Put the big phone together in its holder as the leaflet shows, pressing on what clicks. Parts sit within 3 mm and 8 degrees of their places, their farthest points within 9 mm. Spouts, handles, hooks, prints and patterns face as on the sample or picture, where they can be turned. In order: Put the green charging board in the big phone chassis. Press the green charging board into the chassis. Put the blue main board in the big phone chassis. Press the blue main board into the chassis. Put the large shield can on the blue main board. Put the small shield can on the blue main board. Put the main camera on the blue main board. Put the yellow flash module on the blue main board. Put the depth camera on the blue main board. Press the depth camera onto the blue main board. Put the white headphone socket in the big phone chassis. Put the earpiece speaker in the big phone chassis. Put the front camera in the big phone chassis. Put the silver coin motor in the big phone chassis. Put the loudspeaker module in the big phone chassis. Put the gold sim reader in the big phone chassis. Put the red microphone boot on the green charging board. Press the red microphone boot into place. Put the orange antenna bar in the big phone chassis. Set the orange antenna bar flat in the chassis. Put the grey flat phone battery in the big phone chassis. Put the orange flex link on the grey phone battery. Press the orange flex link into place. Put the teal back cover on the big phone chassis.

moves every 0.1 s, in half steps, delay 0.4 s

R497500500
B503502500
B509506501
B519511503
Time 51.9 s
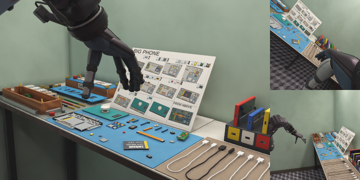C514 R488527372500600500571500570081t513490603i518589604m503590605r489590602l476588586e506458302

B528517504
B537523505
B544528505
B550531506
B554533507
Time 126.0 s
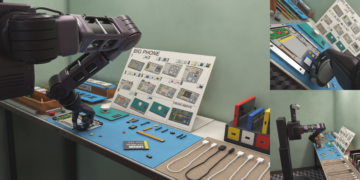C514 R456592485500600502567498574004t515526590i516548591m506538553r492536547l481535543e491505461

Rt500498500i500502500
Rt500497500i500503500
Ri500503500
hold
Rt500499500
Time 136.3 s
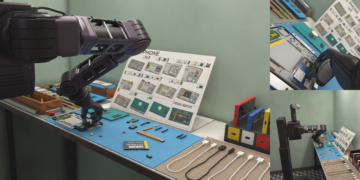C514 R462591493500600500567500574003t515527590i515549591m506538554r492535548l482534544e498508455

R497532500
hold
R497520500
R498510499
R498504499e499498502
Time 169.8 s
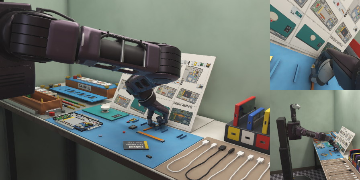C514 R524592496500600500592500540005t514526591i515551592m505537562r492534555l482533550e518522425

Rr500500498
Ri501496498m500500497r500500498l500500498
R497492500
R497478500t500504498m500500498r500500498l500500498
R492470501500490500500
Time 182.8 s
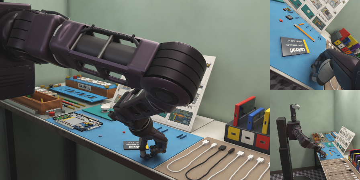C514 R513593434499600500576500565000t515529590i515548592m505536562r492534555l483533550e515517362

Rm500500497r500500498l501500498
R499492502498498499500
R499478502t500504499m500500498r500501498l500501498
R494470511499492502500
R481470526497480503500e506486508
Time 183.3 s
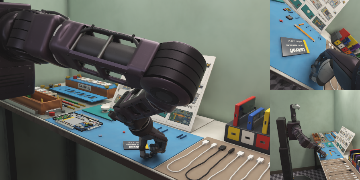C514 R513593434499600500576500565000t515529590i516547591m505536557r492534551l482533546e515517362

R471478541495468506500m500501499r500501499l500501499
R466488550492464506500
R464496553492462506500
R463498555493462505500
R461498553495462503500
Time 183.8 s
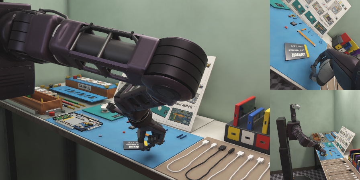C514 R511587437499600498569502572000t515530590i516547591m506536555r492535549l482534544e516515362

R461498553493462502500
R460498555495462503500e518492566
R461500553496462502500
R461500553497462500500
R461500553497462500500
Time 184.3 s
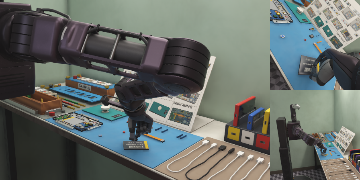C514 R502586451496599490540510591000t515530590i516547591m505537554r492535548l482535544e521516374

R460498555500462500500
R458498554502462501500
R460500552503462500500
R460500552503462500500
R460500552504462501500t501505498i500496499e492488566
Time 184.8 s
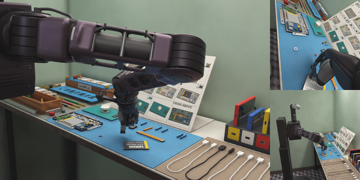C514 R492586465499599486506514599000t515530590i516547591m505537554r492535548l482535544e524514393

R460500552506462502500e489482566
R462498552506462502500e486484564
R462498552507462504500e484486560
R461500551509462505500
R461502551509462505500
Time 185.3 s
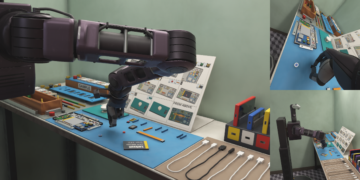C514 R482586479503599489472511595000t515530590i515547592m506537554r492535548l482535544e524513410

R465506546507466504500
R471508538507472504500
R478512526505478504500
R486516514503484503500
R492514506502490501500
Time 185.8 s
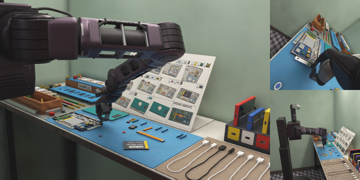C514 R472587492502600497441504580000t515530590i515547592m506537554r492535548l482535544e519509427

R495508503
R497504500
hold
R498502499
hold
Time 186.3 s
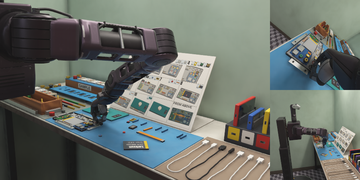C514 R469590498500600500429500571000t515530590i515547592m506537554r492535548l482535544e516513433

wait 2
R497500500
R497502500
R497504500
R497504500
R497504500
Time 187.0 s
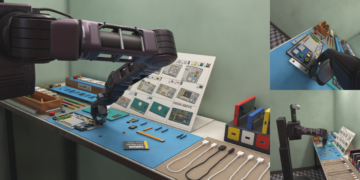C514 R468590498500600500429500571000t515530590i515547592m506537554r492535548l482535544e515513434

hold
hold
Rt501503499i501497498
Rt500501499i500499499
Rt500499500i500501500
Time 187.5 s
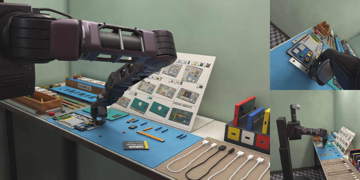C514 R468591498500600500429500571000t515530590i515547592m506537554r492535548l482535544e515514434

Rt500497500i500503500
Rt500496500i500504500
hold
hold
hold
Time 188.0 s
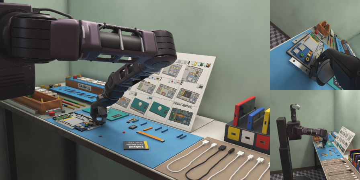C514 R468592498500600500429500571000t515530590i515548592m506537554r492535548l482535544e515514434

hold
R497498500t500499501
R497496500
R498494499
R498494499t500501500i500501500m500499503r500500502l500499502
Rm500500505r500500503l501498503e499490504
Rm500499506r500499503l500499504
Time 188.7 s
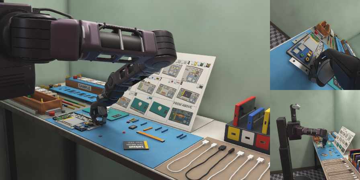C514 R468591498500600500429500571006t515526591i515551592m506537554r492535548l482535544e515514434

Rm500500505
Rr500500502l500500503
Rr500500502
hold
R499498502i499501500r500500502l500500501
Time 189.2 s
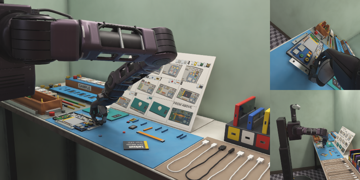C514 R468591498500600500429500571006t515526591i515552592m506536560r492535552l482533547e515512434

R503490503
R515484504500496500500
R539484512500490500500r500499501
R563488518500486500500
R580492522500484500500
R585496523500482500500
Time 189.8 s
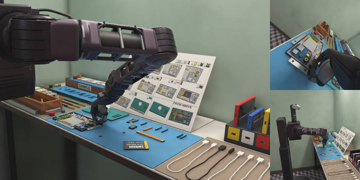C514 R469589498500600500429500570006t515526591i515553592m506537562r492535555l482533550e515512434

R576500521500484500500
R563500518501486498500
R544502513501490498500e490508512
R526506509e491504511
R510508503
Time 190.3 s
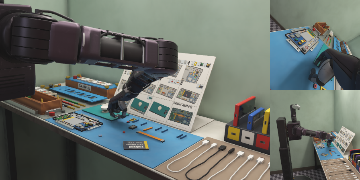C514 R488587503500600500420500560006t515526591i515553592m506537562r492534556l482533550e517519430

R502506501
hold
R497500500
hold
R497500500
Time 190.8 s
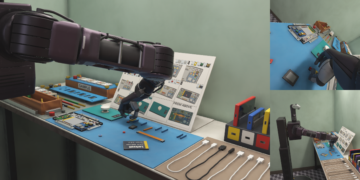C514 R497589505500600500417500556006t515526591i515553592m506537562r492534556l482533550e514523433

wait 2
R496504499500498500500
R496510499
R496512499
R498510499
R498510499
R497508500
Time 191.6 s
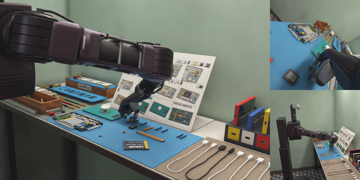C514 R497590505500600500417500555006t515526591i515553592m506537562r492534556l482533550e514523433

R497504500
R497502500
hold
hold
hold
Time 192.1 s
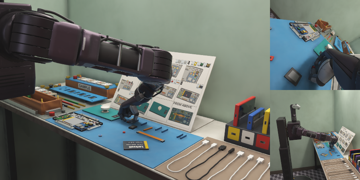C514 R496593505500600500416500555006t515526591i515553592m506537562r492534556l482533550e513525433

Rt500504500i501495500
hold
Ri501495500
Rt499503500i500495500
Rt500499499i500498499
R498500499t500502497i500496497m500500498r500500498l500500498
Ri501497497m500500497l501500498
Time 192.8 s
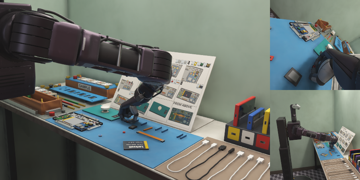C514 R496593505500600500416500555002t515529591i515550592m506537562r492534556l482533550e513526433

Rt501505498i501496498r500500497
Rm500500497l501500498
Rr500500498
Rt500504499m500500497r500500498l500500498
R497492500
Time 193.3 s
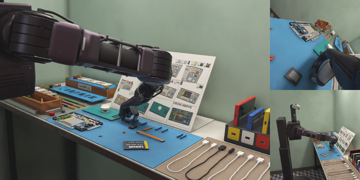C514 R496593505500600500417500555001t515529590i515547591m506537560r492534554l482533548e513526433

R497480500m500500498r500500498l500500498
R496472499500508497500
R488476498497522495500
R483482499495532493500t501505498m500501499r499501499l500501499e513460490
R478488498495536493500
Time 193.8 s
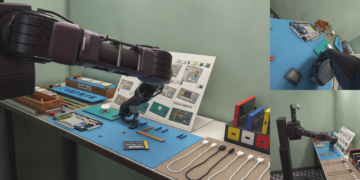C514 R496592505500600500416500555001t515529590i516548591m506537556r492534551l482533546e513525433

R474490497494536495500
R474492497494538495500
R474494497494538495500r500501499l500501500
R473496496494538498500
R473498496494538498500e492460516
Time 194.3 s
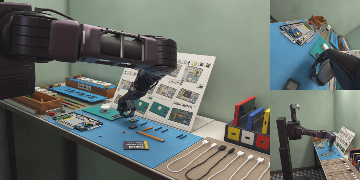C514 R494587505504600497429505570001t515529591i516547591m506538554r492534549l482534544e516517431

R473498498494538498500e495486512
R473498498496540499500e498504506
R474498497497540500500e499508504
R473500496498540499500
R474498497498540499500
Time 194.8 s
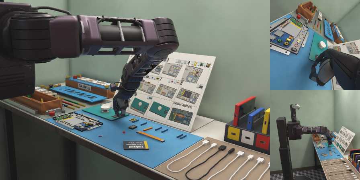C514 R488586504505599490457511589001t515529591i516547591m506538554r491535548l482535544e515505434

R474498497500540500500
R473500496503538500500
R471500497503538500500
R473500496503538500500
R473500496504538498500
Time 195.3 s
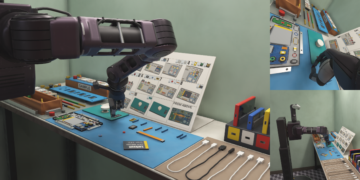C514 R481586503501599486491514599001t515529591i516547591m506538554r491535548l482535544e515507436

R473500496507538498500e485520519
R473502496507538498500e481510526
R473502496507538498500e477508531
R473504496507538495500e472506537
R474504494507538495500e470496540
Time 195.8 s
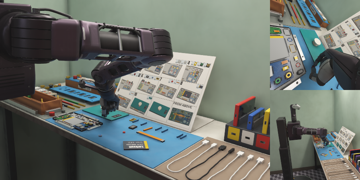C514 R474586502497599489525511596001t515529591i516547591m506538554r491535548l482535544e513514438

R475508495507534495500e464492543
R481508498504528495500e465494539
R487508500504522495500e473494530
R493510499503516497500e479494522
R496510499501510498500e484494516
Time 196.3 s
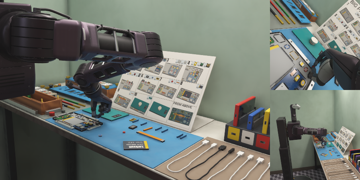C514 R468587501497600496556504583001t515529591i516547591m506538554r491535548l482535544e507515446

R497506497e487490513
R498504499e494486508
Re494484508
R497500500
Re490486510
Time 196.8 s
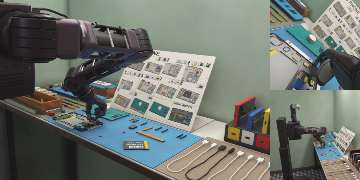C514 R465590500500600500570500571001t515529591i516547591m506538554r491535548l482535544e500514453

hold
hold
hold
hold
R500502500
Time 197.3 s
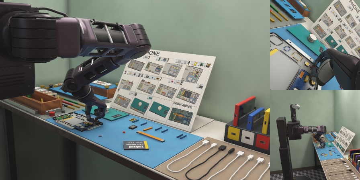C514 R465590500500600500571500571001t515529591i516547591m506538554r491535548l482535544e498510455

R500504500500498500500
R498504499
R498504499
hold
R497502500
hold
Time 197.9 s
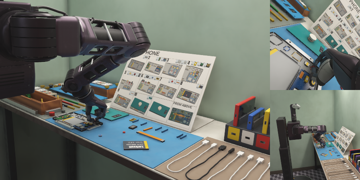C514 R465591500500600500570500571001t515529591i516547591m506538554r491535548l482535544e498510455

Rt502505497i500497499
R500500500
hold
hold
hold
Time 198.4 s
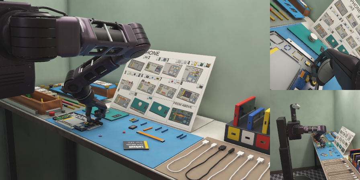C514 R465591500500600500570500571001t515529591i516547591m506538554r491535548l482535544e498511455

Rt500502499i500498499
Rt499500500i500499500
Rt500498500i500502500
Rt500497500i500503500
hold
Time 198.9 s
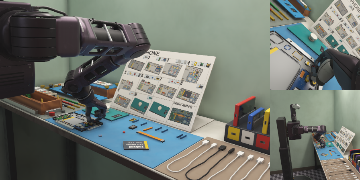C514 R465592500500600500570500571001t516529590i515548592m506538554r491535548l482535544e498511455

Rt500499500
Ri499503501
Ri499504501
R499496502
R499494502i499504501
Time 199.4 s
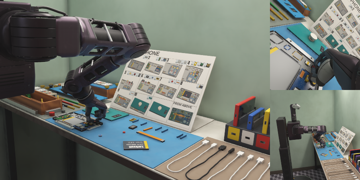C514 R465592500500600500570500571004t516527590i516548591m506538554r491535548l482535544e498511455

R500492500i499504501
R498492499i500501500m500499504r500499502l500500501
R498492499t499500500m500500505r500498503l500498504
Ri500499499m500500505r500499505
Rm500500504l500500503
Rt499500500r500501503l500500501
Rr500500502l500500501
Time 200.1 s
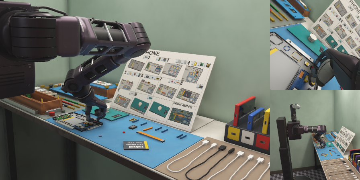C514 R465590500500600500570500571006t516527590i515553592m506537555r491535549l482535544e499510455

Rm500500501
Rr500500501l501500501
R498496499500498500500t500498500i500502500
R499492494500492500500
R503488484500484500500l500500501e515478489
R507488469500476500500
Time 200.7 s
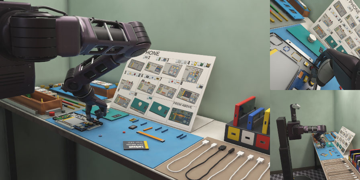C514 R465590500500600500570500571005t515527590i515552591m506537562r492534555l482533549e499509455

R509490461500468500500l500499501
R511494455500464500500
R513498453500464500500
R513498453500464500500
R511500452500462500500e543496442
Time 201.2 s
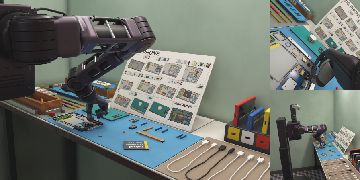C514 R467588496500600500560500580008t515525590i515554591m506537562r492534555l482533550e502506453

R511500452500462500500e545504433
R511500452500464500500e541512428
R511500452500464500500e540508424
R510500456500466500500e530508429
R508500462498472499500e524510437
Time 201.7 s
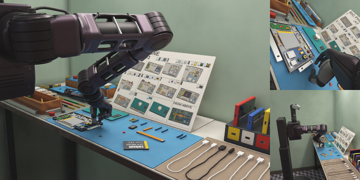C514 R470587484500600500530500595008t515525590i515554591m506537562r492534555l482532550e512503440

R504504473497478500500e518512450
R503506484499486502500e511514462
R501508493500492500500e506516477
R500508497e503514487
Re505510488
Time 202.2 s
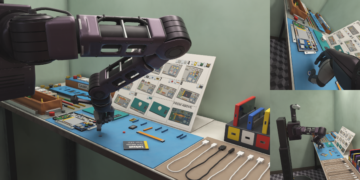C514 R473587472500600500501500600008t515525590i515554591m506537562r492534555l482532550e521506422

R499502502
Re502516488
hold
hold
hold
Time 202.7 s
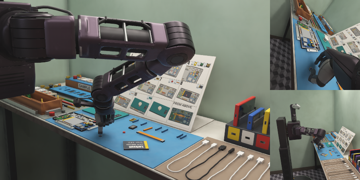C514 R474589471500600500495500600008t515525590i515554591m506537562r492534555l482532550e523509416

R497504500e500516490
R497510500500502500500
R498512499
R499512502e502520488
R499512502
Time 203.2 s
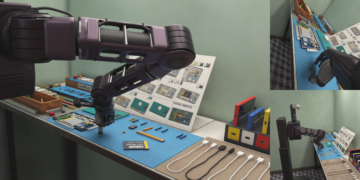C514 R474589471500600500495500600008t515525590i515554591m506537562r492534555l482532550e523511414

R500510500
hold
R497502500
hold
hold
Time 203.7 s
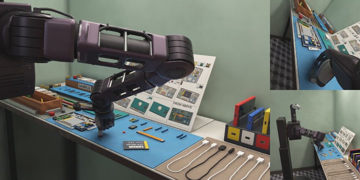C514 R474592471500600500496500600008t515525590i515554591m506537562r492534555l482532550e523516412

hold
Rt500505500i500495500
hold
Ri501495500
Ri501495500
Rt500498499i500499499
Rt500501498i500497497m500500498r500500498l500500498
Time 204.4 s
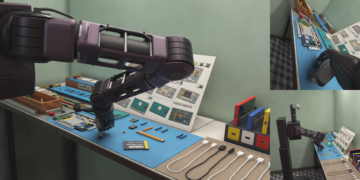C514 R474593471500600500496500600005t515527590i515552592m506537562r492534555l482532550e523517412

Ri500497498m500500497l501500498
Rt501503499i501496499r500500497
Rm500500497l501500498
Rt500502500i500498500r500500498
Rm500500497r500500498l500500498
